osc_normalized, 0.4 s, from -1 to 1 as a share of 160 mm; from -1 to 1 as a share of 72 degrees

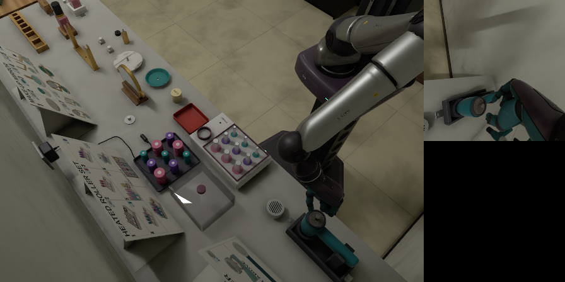R 400 330 223, 23 22 -95, -72 69 -1, 15, tips 15 26 125, 15 69 126, 6 44 74, -10 40 66, -21 39 60. Base. Camera 799 441 1067, -27 -45 -85, -84 54 -2

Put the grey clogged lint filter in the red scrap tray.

[-0.001, 0.018, -0.032, 0.007, -0.002, -0.002, 0.72, -0.002, -0.026, 0.003, -0.002, 0.011, 0.002, 0.000, 0.000, 0.000, 0.000, -0.006, 0.000, 0.000, 0.000, 0.000, 0.000, 0.000, 0.000]
